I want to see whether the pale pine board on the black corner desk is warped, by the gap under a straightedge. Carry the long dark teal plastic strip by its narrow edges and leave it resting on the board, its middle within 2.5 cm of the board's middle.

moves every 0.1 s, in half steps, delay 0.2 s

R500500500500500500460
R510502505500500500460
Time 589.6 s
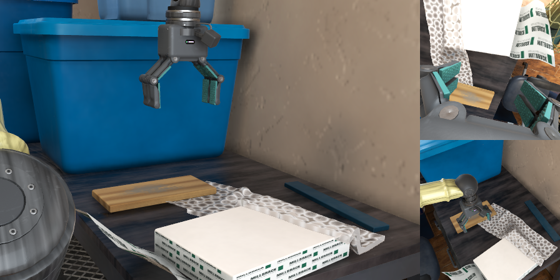C512 R488532475500600501414500449112e383460419

R524506513498500501460
R543512525498502501472
R558518533
R571520539500502500500
R582524546502504499500
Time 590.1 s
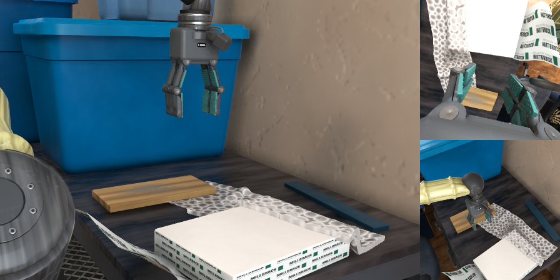C512 R495534479500600500413499450067e388460423

R592526551502504499500e585508563
R593528553e590510560
R592526551502502499500e591514557
R592526551502504499500e592520554
R592526554502504499500e592524551
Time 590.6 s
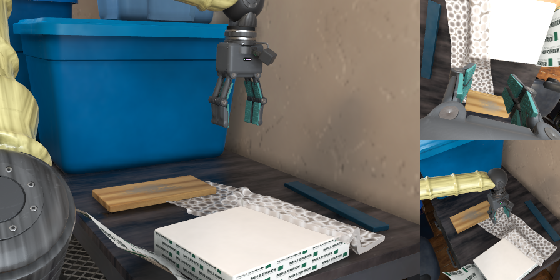C512 R518541492499600499412499452067e409462440

R593526553502504499500e593526549
R593526553e593528544
R592528551502502499500e592532540
R587532550502504499500e590538536
R583536548e587540531
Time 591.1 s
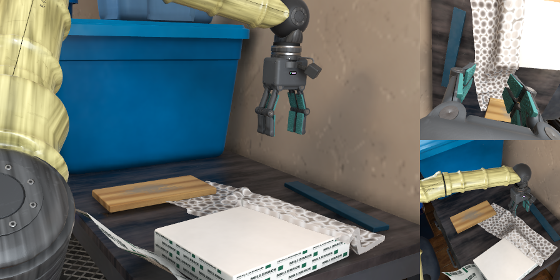C512 R543548507499600499411499455067e435469454

R577538545503502498500e580540528
R569540540503502498500e573540523
R558542533502502499500e564538520
R550544528502502499500e557538517
R541544524
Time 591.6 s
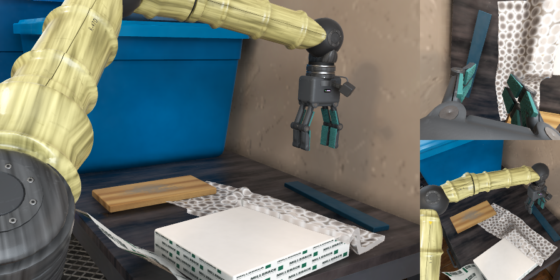C512 R564559519499600499410499457067e458480462

R532544518
R522540513
R514538508
R506530506
R501522502
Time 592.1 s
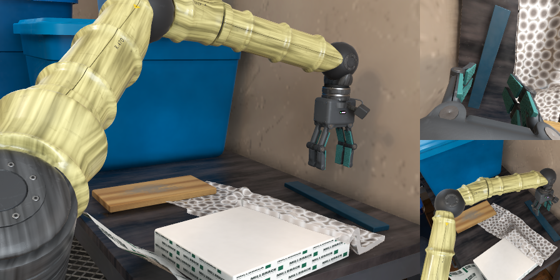C512 R574571524499600499409499458067e470489466

R499516498
R496510498
R493502497
R493498497
hold
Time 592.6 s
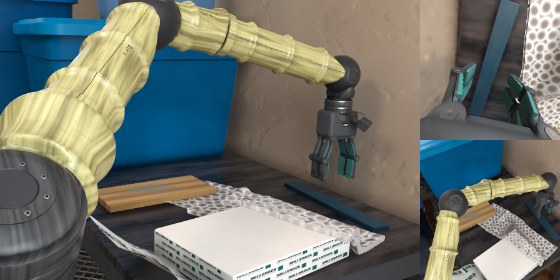C512 R576577526500600500409500458067e470492468

hold
hold
hold
hold
R502506499
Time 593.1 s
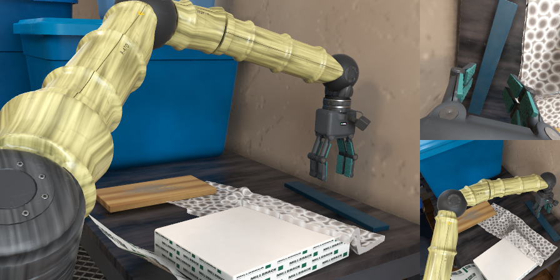C512 R575577525500600500409500458067e469492468

hold
hold
R505506501
hold
R503506501
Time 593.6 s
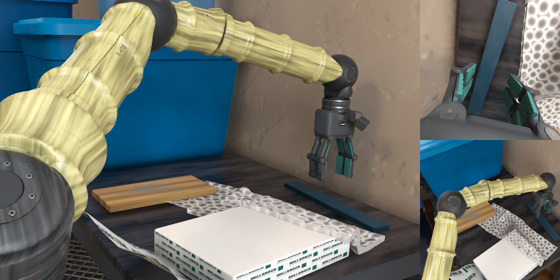C512 R575577525500600500409500458067e471493468

R501512502e507502500
R501522502500502500500e511508503
R504534502
R504542502
R502544503
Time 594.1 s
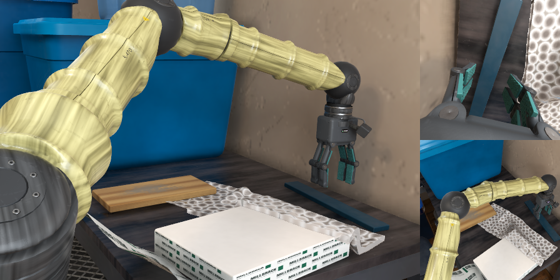C512 R577582526499600500409499459067e473495468

R500540500
R498532497
R497524495
R495514496
R495506499
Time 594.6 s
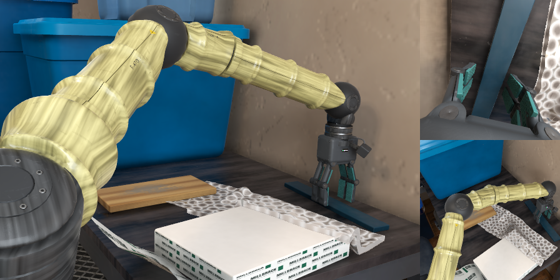C512 R578593527499600500409499459067e474500470

R495500499
hold
hold
hold
hold
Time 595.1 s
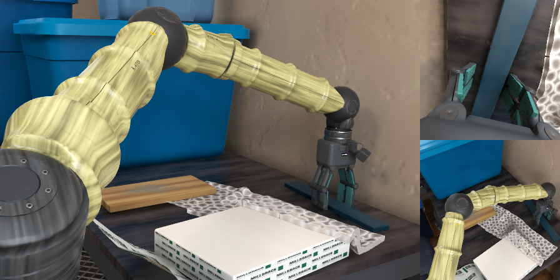C512 R578595527500600500409500459067e473500471

hold
R499502498
R499502498
hold
hold
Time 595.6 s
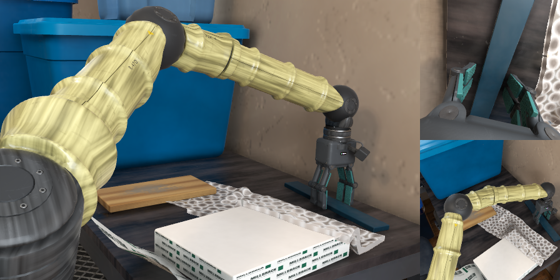C512 R577594526500600500409500459067e473501471

R500504500500500500468
R500502500
hold
hold
hold
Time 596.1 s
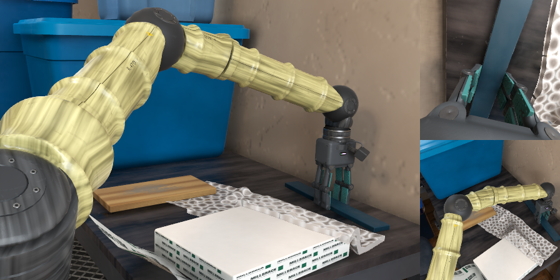C512 R577594527500600500409500459044e474502471

hold
R500492500
R497482499e509492495
R493466500
R487454498500498500500
R476442498500492500500
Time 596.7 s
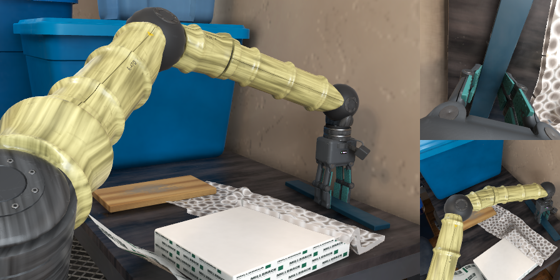C512 R577593527500600500409500459045e475501471

R460436499500486500500
R439436500502478499500
R423446500499472498500e466470490
R414456501499468498500e469476491
R413468504500464500500
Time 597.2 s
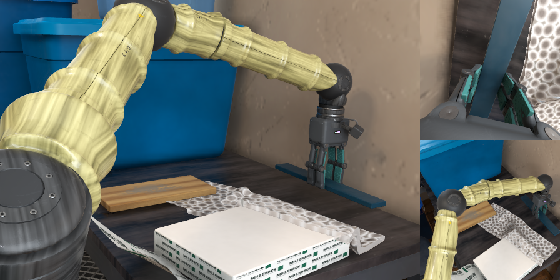C512 R570581528499600500414500450045e465490468

R416482504500462500500
R420492507498464501500
R424502509498464501500
R432508511499464503500
R436512514499464503500e478486490
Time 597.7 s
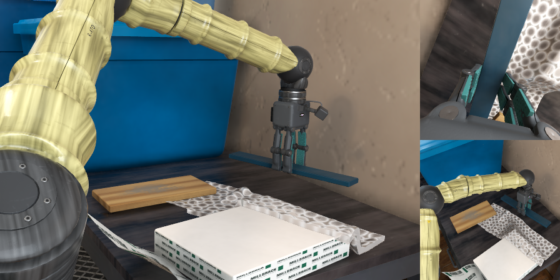C512 R547572528501600500434501424045e448481463

R440514513499464503500e470480485
R428504509498464501500e459478483
R418492503500464500500
R414488501502464499500
R414492501500464500500
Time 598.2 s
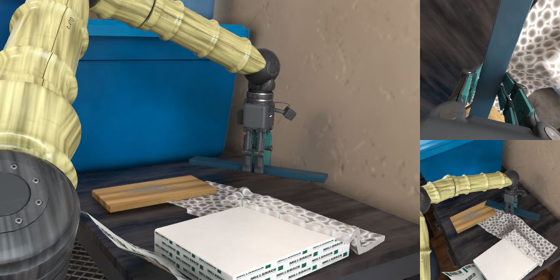C512 R529575531500600500463499407045e438477460

R419496505500462500500
R425502508499464503500
R432506508499464503500e473482479
R430504508498464501500e472480477
R417496506500464500500
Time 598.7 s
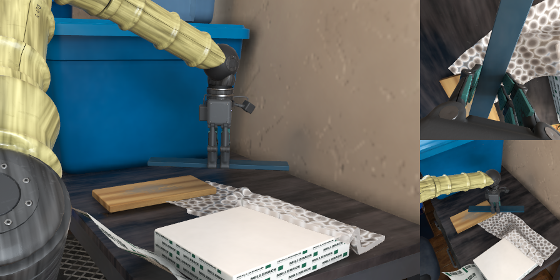C512 R506573532500600500497500400045e426472454

R416500504500464500500
R417510506500464500500
R420518507501464502500
R423524507501468502500
R430530505500474500500e479502492
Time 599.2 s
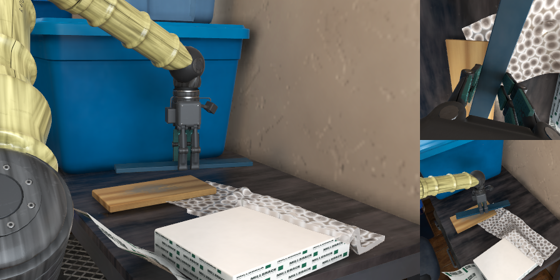C512 R485575534500600500531500405045e417468448

R448536504500484500500e486508499
R469538503501492502500
R482528502501496502500
R490518499
R496508498
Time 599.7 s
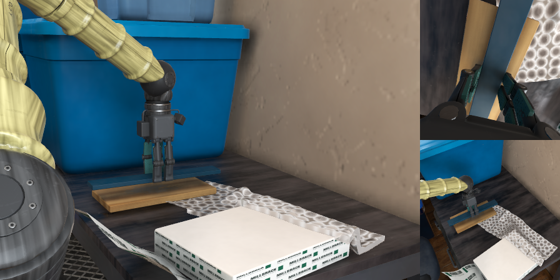C512 R470584536500600500550500413045e411470447

hold
hold
hold
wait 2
R500496500
R500494500
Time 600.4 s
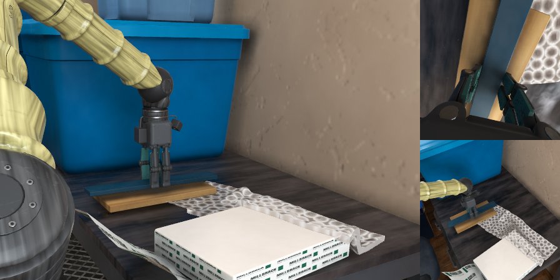C512 R469587536500600500550500413045e410471448

hold
hold
hold
R499502498
R499504498
R500508500
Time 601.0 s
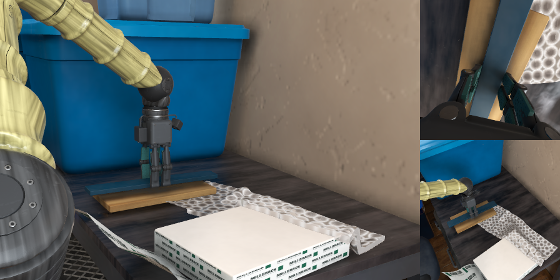C512 R469586536500600500550500413045e410471448

R500508500
R499510498
R499510498
R499510498
R499512498
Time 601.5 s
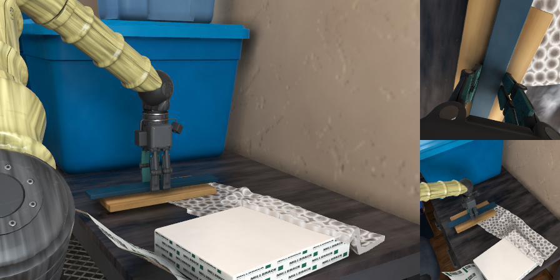C512 R469589536500600500550500413045e410472448

R500498500499500503500
R500496500
hold
hold
hold
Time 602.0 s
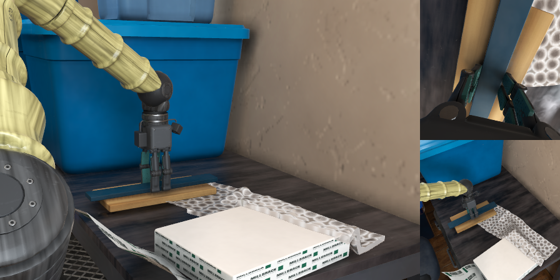C512 R469589536501600501550500414045e410472448

hold
R499500498498500501528
hold
hold
hold
hold
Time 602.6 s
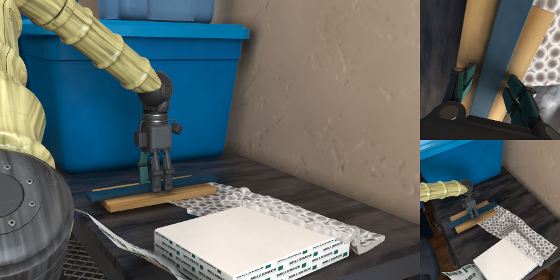C512 R469589536500600500550500414072e410472449

hold
R500484500
R500468500
R501450497
R502436492
R507420484e502460468
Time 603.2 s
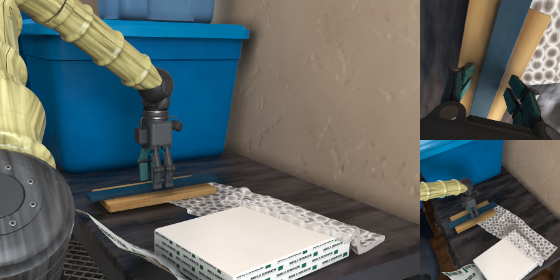C512 R469586536500600500550500414073e410471448

R513414476e505452462
R519420470
R516438469
R513456476
R510470482
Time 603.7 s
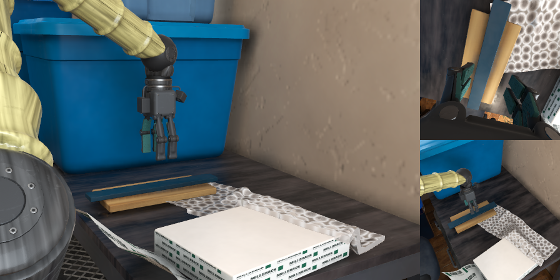C512 R472566531500600500550500414073e410461439

R505484490
hold
hold
hold
hold
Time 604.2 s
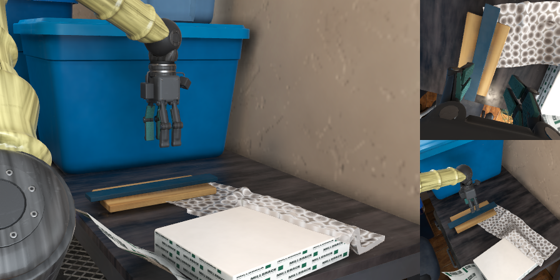C512 R474559527500600500550500414073e410457435

hold
hold
hold
hold
R499498498
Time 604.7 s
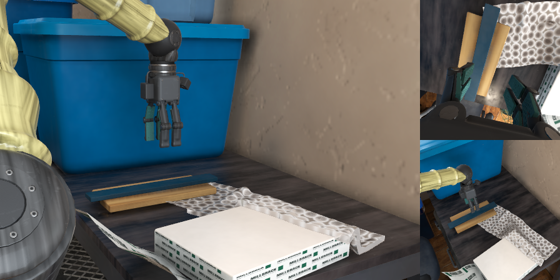C512 R474559527500600500550500414073e410457435

hold
hold
hold
hold
hold
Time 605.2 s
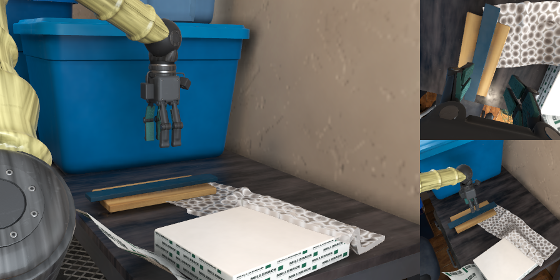C512 R474559527500600500550500414073e410457435

done
